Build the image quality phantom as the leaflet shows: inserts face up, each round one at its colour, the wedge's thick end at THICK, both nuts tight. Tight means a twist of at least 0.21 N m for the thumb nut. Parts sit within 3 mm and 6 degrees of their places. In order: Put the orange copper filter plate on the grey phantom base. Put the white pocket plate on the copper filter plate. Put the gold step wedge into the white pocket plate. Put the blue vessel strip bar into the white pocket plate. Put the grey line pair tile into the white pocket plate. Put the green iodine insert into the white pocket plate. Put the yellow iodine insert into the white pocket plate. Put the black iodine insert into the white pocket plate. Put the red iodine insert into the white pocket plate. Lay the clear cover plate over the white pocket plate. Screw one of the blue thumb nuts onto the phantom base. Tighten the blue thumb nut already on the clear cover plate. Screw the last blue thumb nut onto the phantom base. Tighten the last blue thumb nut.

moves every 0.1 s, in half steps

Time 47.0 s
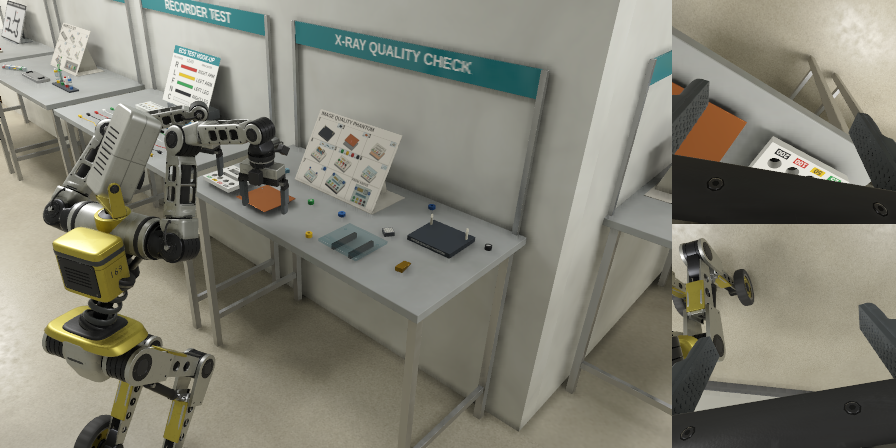C530 R453679589500600500591500458110e394644626 L388704705500600500409500541110e320662687

hold
R500498500 L500498500
R500490500e500490500 L500490500e500490500
R500480500e500478500 L500480500e500478500
R500470500e500468500 L500470500e500468500
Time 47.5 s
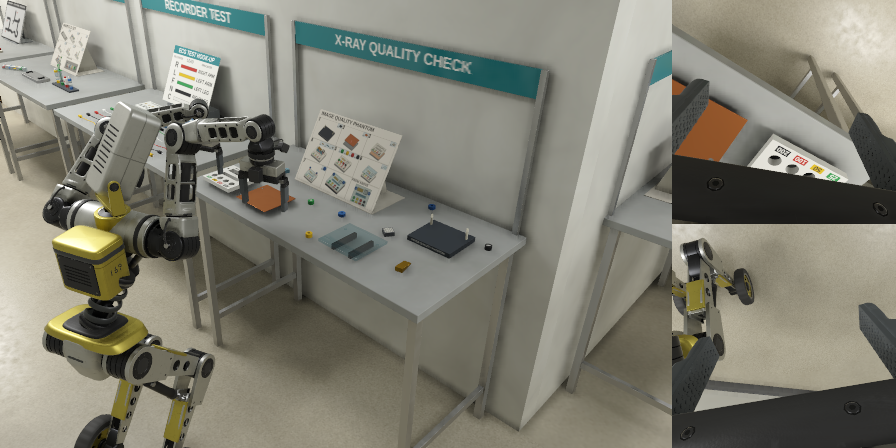C530 R453676589500600500591500458110e394642626 L388702705500600500409500541110e320660687

R500462500e500462500 L500462500e500462500
R500454500e502458500 L500454500e500458500
R500448500e502456498 L500448500e502458498
R500450500e502458498 L500450500e502458498
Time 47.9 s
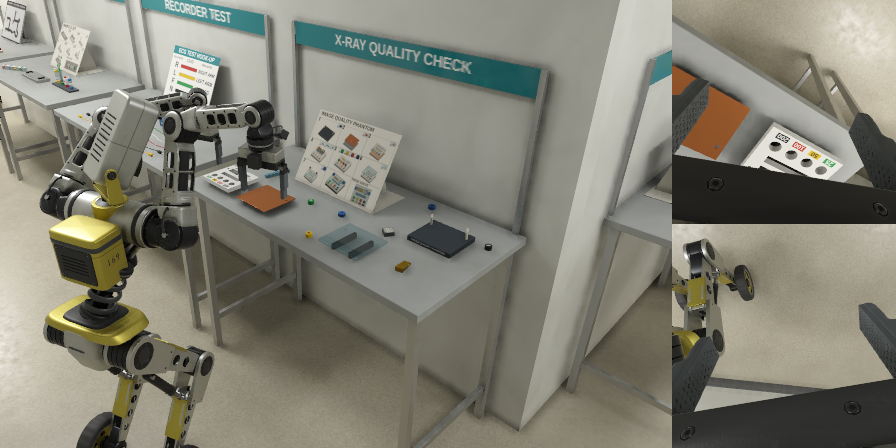C530 R453666589500600500591500458110e394633625 L388692705500600500409500541110e320651687

R500458500e500460500 L500458500e502460498
R500462500e500460500 L500460500e500460500
R500460500e500460500 L500460500e500460500
R500462500e500460500 L500462500e500460500
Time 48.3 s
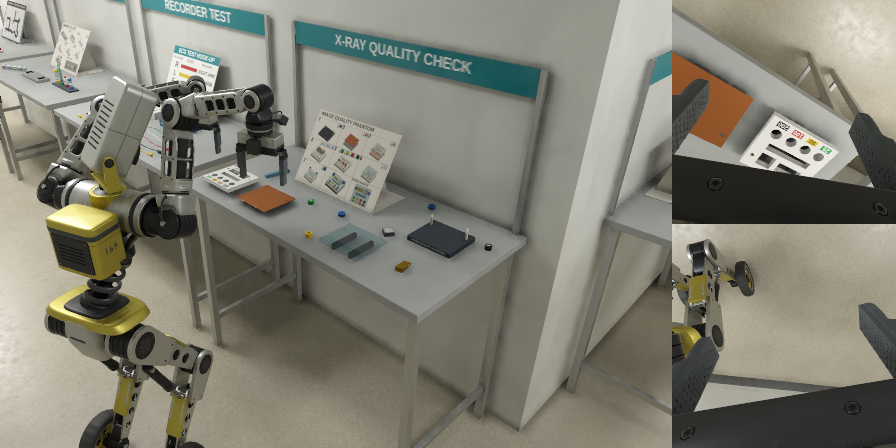C530 R453658589500600500591500458110e395624625 L388683705500600500409500542110e320642687

R500464500e500460500 L500464500e500460500
R500460500e500460500 L500460500e500460500
R500460500e500460500 L500460500e500460502
R500460500e500460500 L500460500e500460500
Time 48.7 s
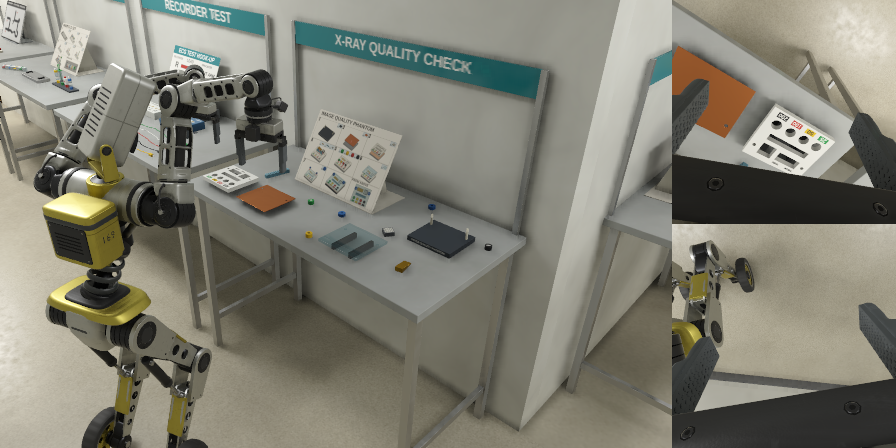C530 R453648589500600500591500458110e394615625 L388673705500600500409500541110e320633687

R500460500e500460500 L500460500e500460500
R500462500e500460500 L500460500e500460500
R500462500e500460500 L500462500e500460500
R500460500e500460500 L500462500e500460500
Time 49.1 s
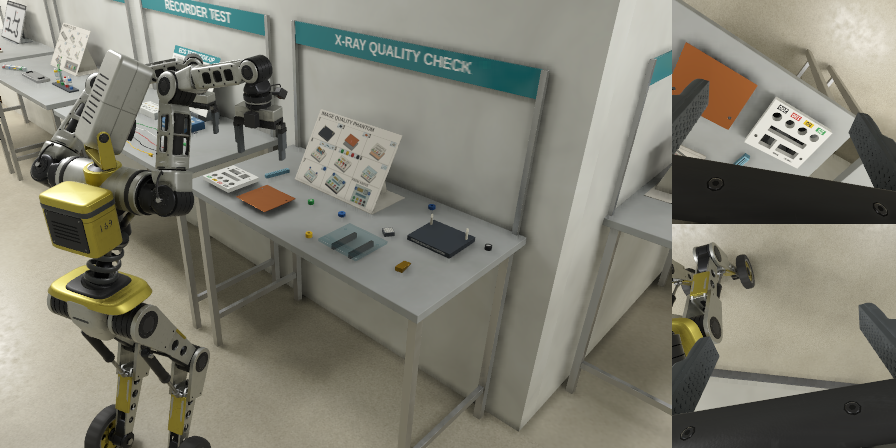C530 R453639589500600500591500458110e394606625 L388665705500600500409500541110e320624687

R500460500e500460500 L500460500e500460500
R500460500e500460500 L500460500e500460500
R500460500e500460500 L500460500e500460500
R500460500e500460500 L500460500e500460500
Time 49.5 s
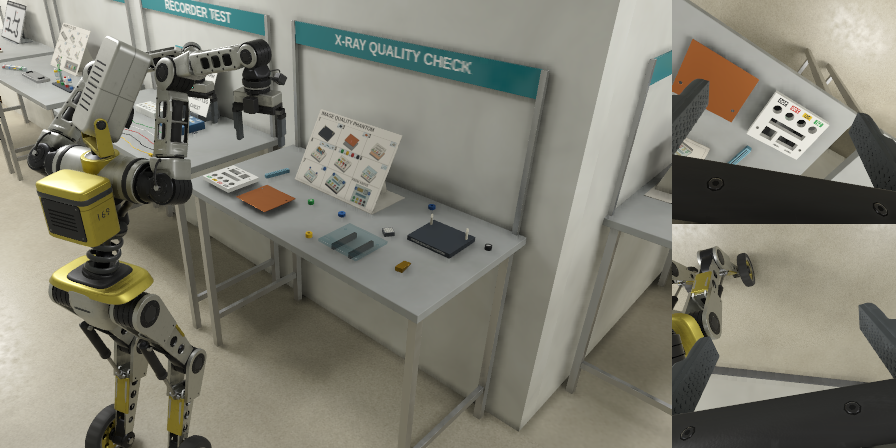C530 R453630589500600500591500458110e394597625 L388656705500600500409500541110e320615687

R500462500e500460500 L500462500e500460502
R500464500e500460502 L500464500e498460502
R500470500e498460502 L500468500e498460502
R500478500e498468502 L500478500e498468502
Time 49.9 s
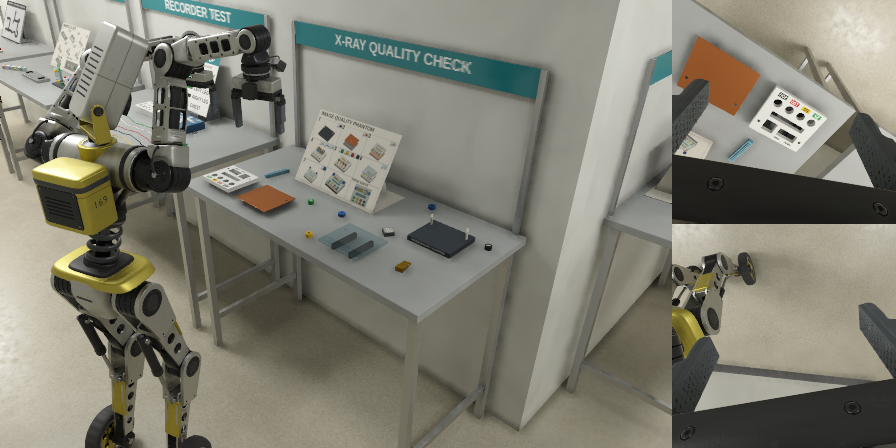C530 R453622589500600500591500458110e394588626 L388647705500600500409500541110e320606687

R500486500e498484502 L500488500e498484502
hold
hold
R500500500
R500500498
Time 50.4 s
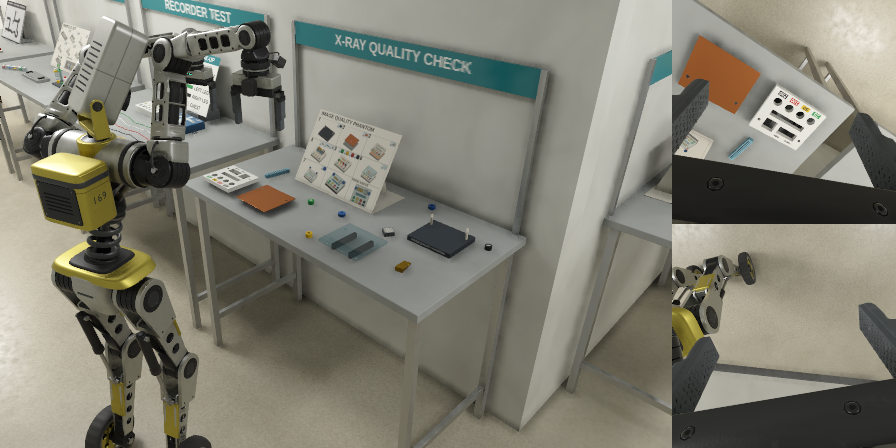C530 R453620589500600500591500458110e394586626 L388646705500600500409500541110e320604688

R499504494498502502500
R499508490496506504500
R501512484497508506500e521506508
R498514478495510508500e529508512
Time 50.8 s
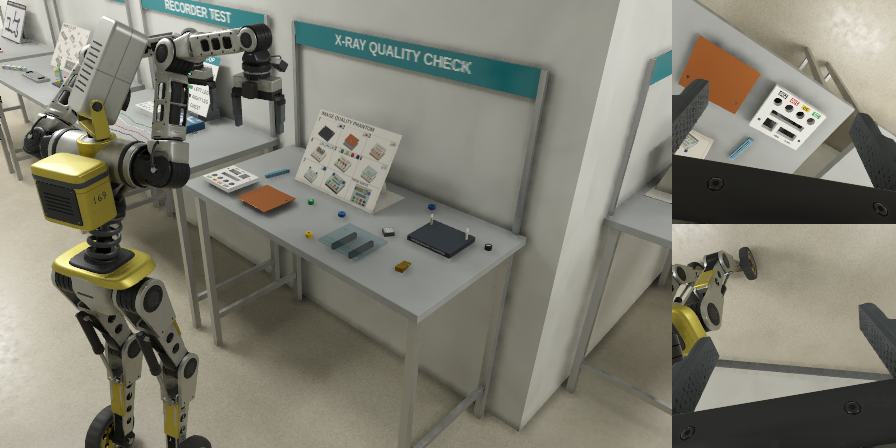C530 R453622587497600498589502455110e397586627 L388646705500600500409500541110e320604688

R496518472491514511500e533510513
R493520466489516513500e537514515
R489522463487518515500e545518514
R484522457485522515500e550522518
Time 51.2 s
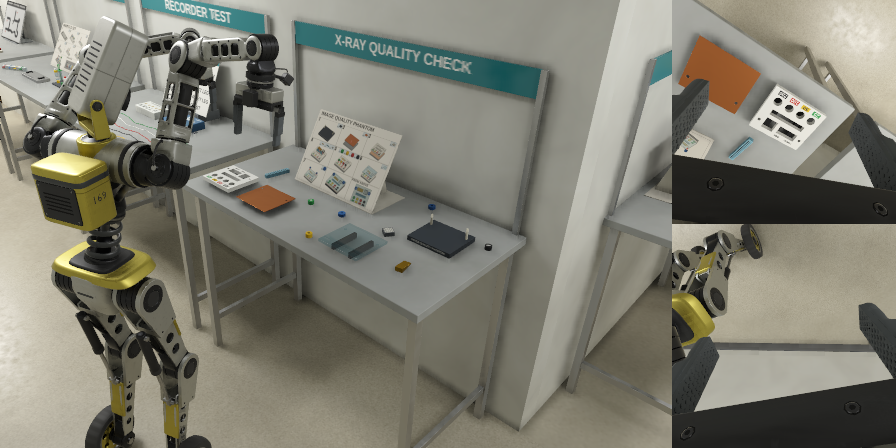C530 R451627579487599491583506444110e405589630 L388646705500600500409500541110e320604688

R480520454483524517500e556528517
R472516450482528520500e562534517
R464512449480532520500e566540516
R456506452476534520500e568546516
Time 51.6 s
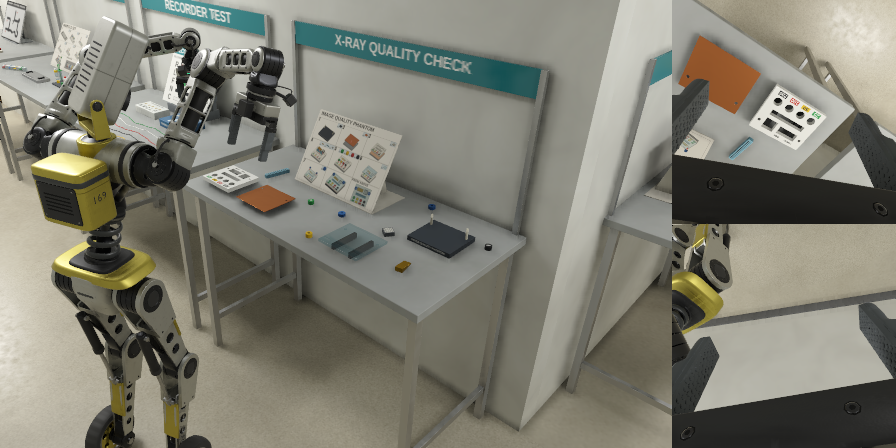C530 R445630569470594483568508427110e419597633 L388646705500600500409500541110e320604687

R448496454472536520500e569552514
R442486459470538521500e571560510
R435478467468540521500e573568504
R430468478464542519500e572574498
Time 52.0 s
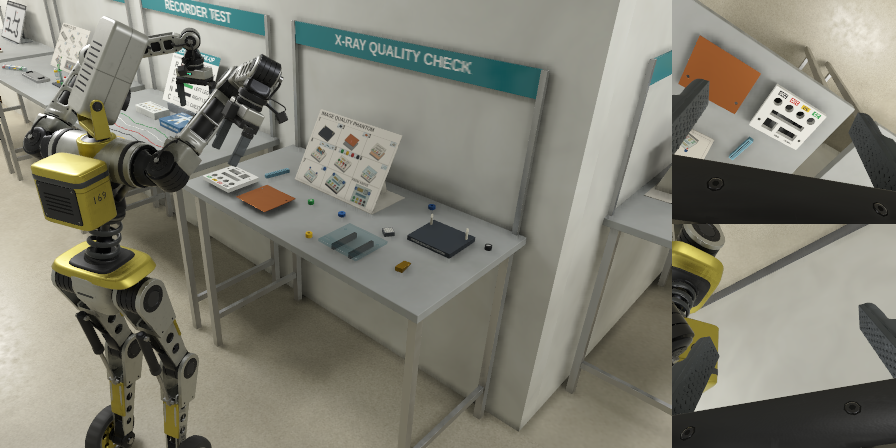C530 R432628559450583474543498410110e434610636 L388646705500600500409500541110e320604688

R427458492460544520500e570578492
R425450510457546518500e567582482
R426444530455548516500e564586472
R430442550451550514500e559588463
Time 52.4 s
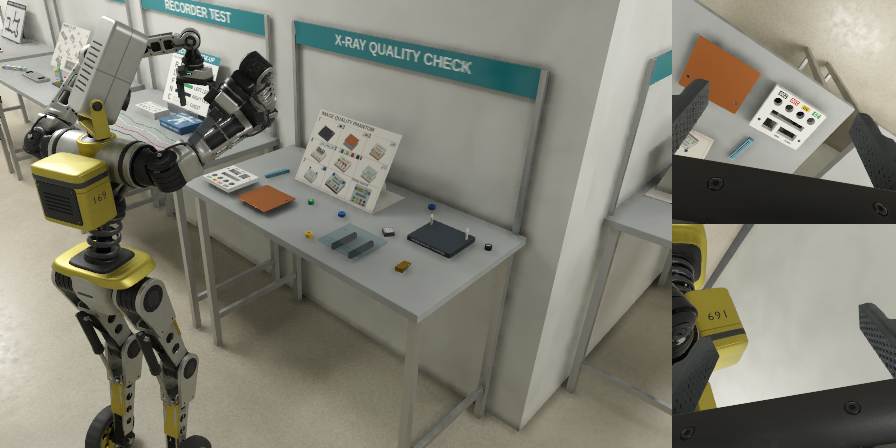C530 R415617561431566471511470405110e449628632 L388646705500600500409500541110e320604688

R436446572447550511500e552586453
R444454591445548509500e546586446
R453466608442548507500e540582432
R464480623438546505500e532574427
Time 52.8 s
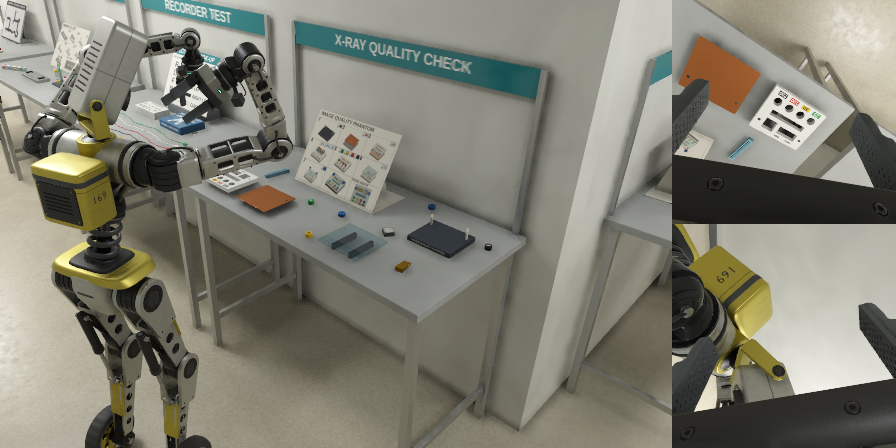C530 R403607581417550475482433428110e459646620 L388646705500600500409500541110e320604688

R477500632436544501500e523564420
R486526640432544498500e518552408
R490550641427546494500e511538415
R489568631429548486500e505518437
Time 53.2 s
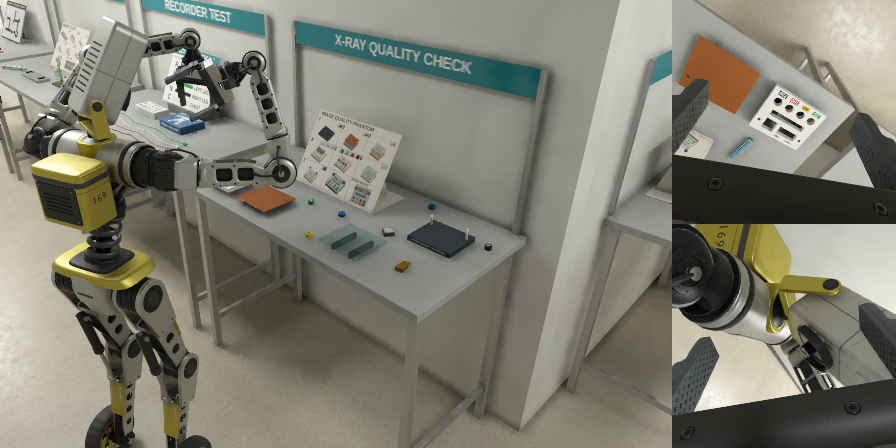C530 R399610608410540480466410474110e463658602 L388646705500600500409500541110e320604687

R486576618436548477500e501496466
R485578604443548471500e501486488
R486582594447548466500e502482498
R493584587451550466500e502482500
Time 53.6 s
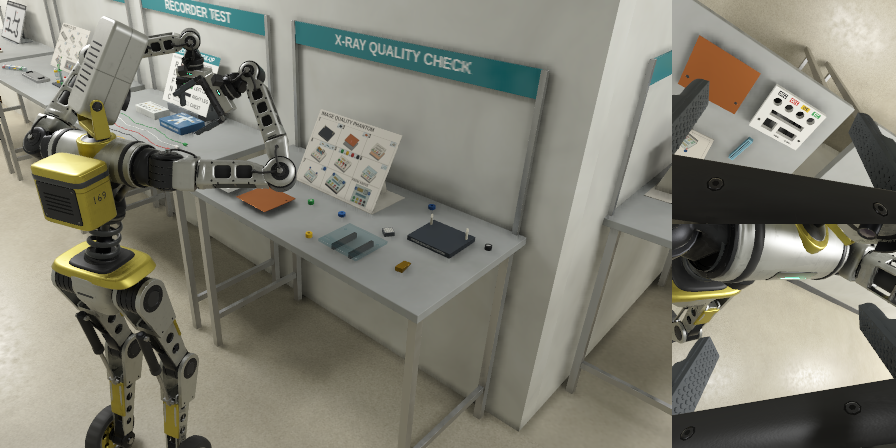C530 R395630635414551492450422539110e464657598 L388646705500600500409500541110e320604687

R501588578455550466500e502482500
R506590568459550465500e502482502 L500500500
R513590559463548465500e500484500 Le498498502
R520590550465548467500e498482498
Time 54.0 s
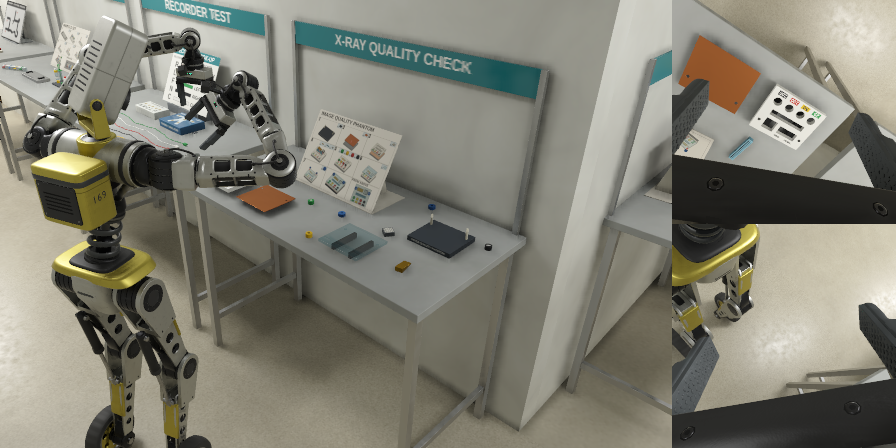C530 R397650651429570500456455578110e464653598 L388646705500600500409500541110e320604688

R526590542469546469500e500486496
R531586533473544468500e498486500
R534582527475542468500e500486498
R536578521479540470500e500490498
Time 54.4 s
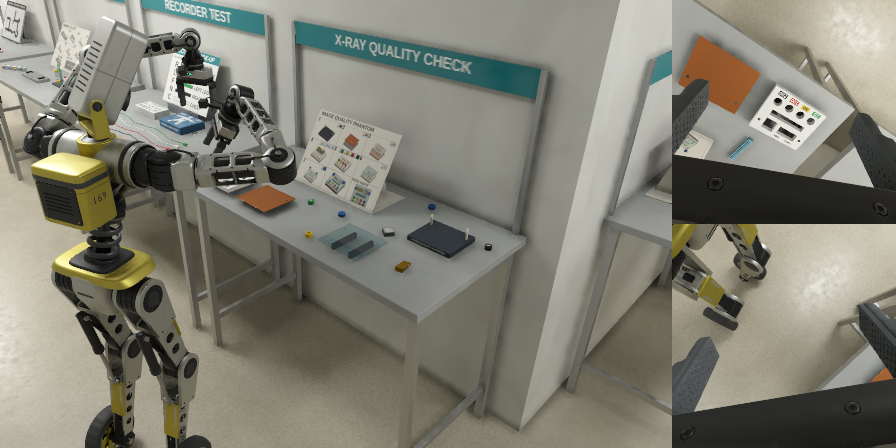C530 R403670658449586503479483596110e464650598 L388646705500600500409500541110e320604688

R537574515481538471500e500488496
R539568509484536473500e499486494
R539562505488534475500e498490496
R538556501490530475500e500496496
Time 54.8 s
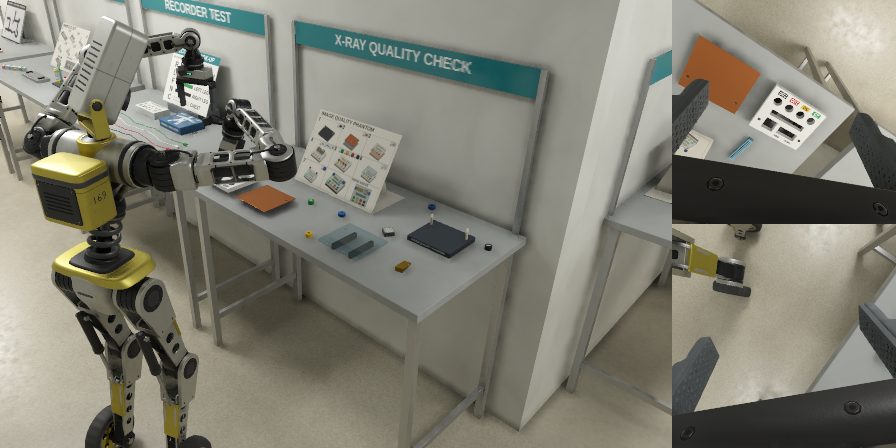C530 R411684661466594503501497600110e464648597 L388646705500600500409500541110e320604688

R536550499490528477500e500492498
R534546497492526481500e499490494
R534542495494522482500e498492496
R532536493494520482500e500494496
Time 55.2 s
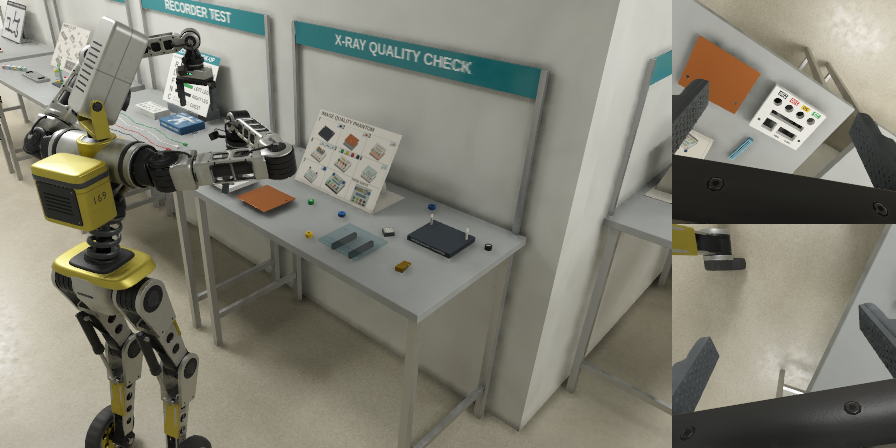C530 R420696660484599502524502597110e463646596 L388646705500600500409500541110e320604688

R528530494495518484500e500498500
R524528494497516486500e500498498
R520524494497512488500e500498500
R518518494499510490500e500496496
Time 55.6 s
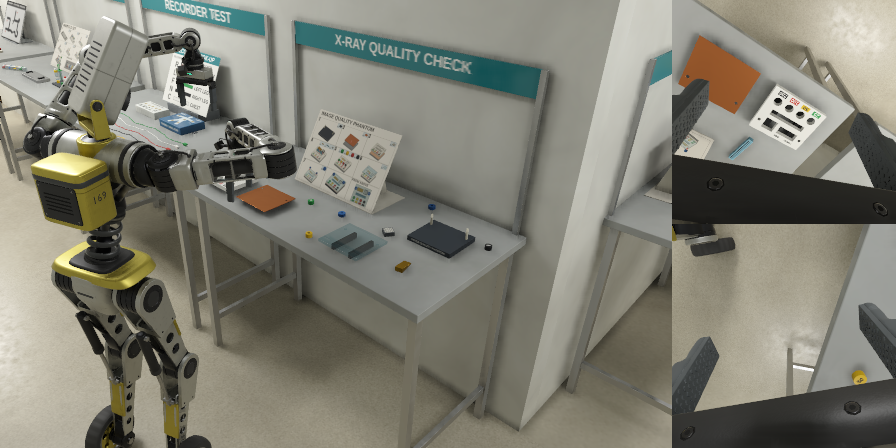C530 R425702659495600501536501593110e463646596 L388646705500600500409500541110e320604688

R514514495499508492500e500496496
R510510495499506494500e500498498
R508508497500504496500e500496498
Re500496498
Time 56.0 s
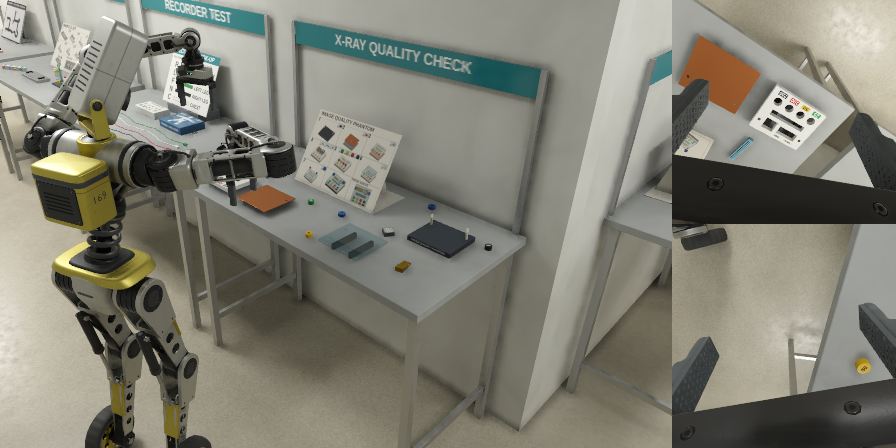C530 R428705658500600500541500591110e463645595 L388646705500600500409500541110e320604688

hold
hold
hold
B499500495
B497500487
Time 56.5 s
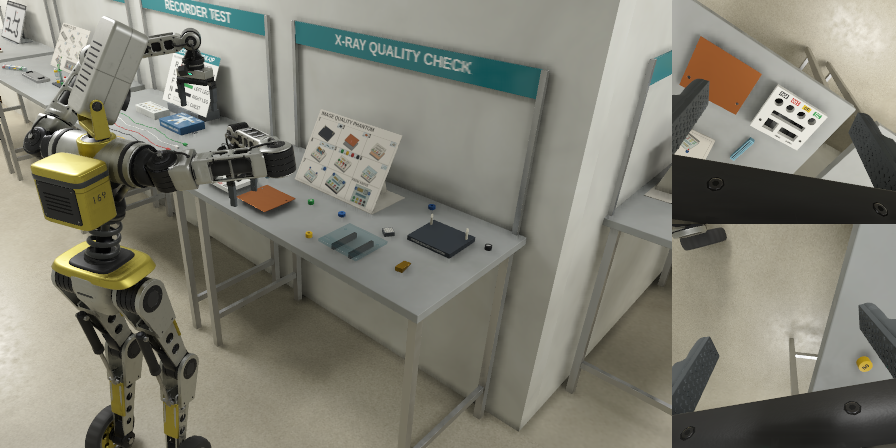C530 R428705657500600500542500591110e463645594 L389646705500600500409500542110e320604688

B495500478
R502500496500502500500 L502500498 B494500470
L502500498 B492500462
B490501455
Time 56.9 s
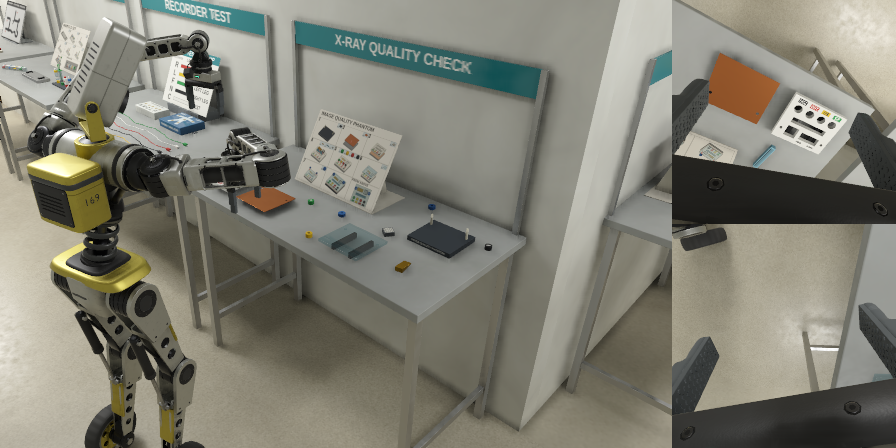C530 R432705644500600500552500586110e460645580 L398646696500600500414500551110e326604686

B489501448
B488501442
B487500436
B485501431
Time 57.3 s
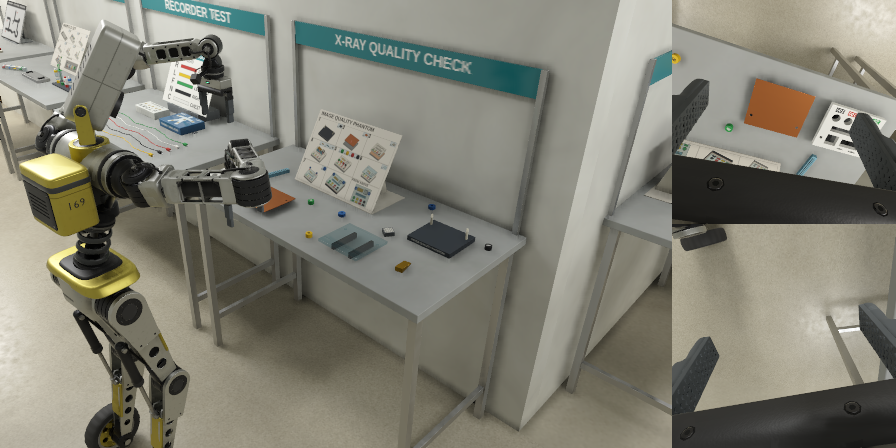C530 R434705620500600500567500574110e451645553 L410646677500600500425500566110e338604681

R500500498 L502500498 B484501428
B484501425
B484501422
L500500500 B483501420
